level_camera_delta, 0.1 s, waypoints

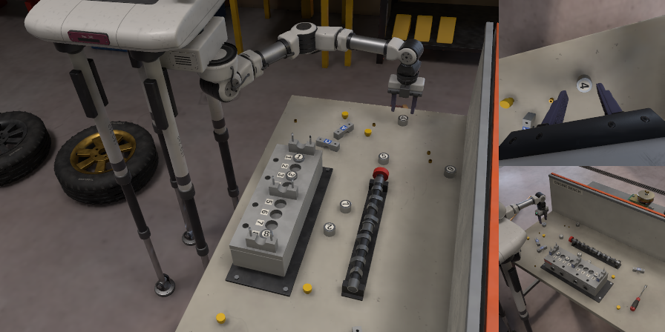R 414 1113 1431, -1 100 0, 94 1 -34, 54. Base. Camera 1997, -7 68 73, 99 11 0

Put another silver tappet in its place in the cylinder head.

R501514498500500499500 B500500500
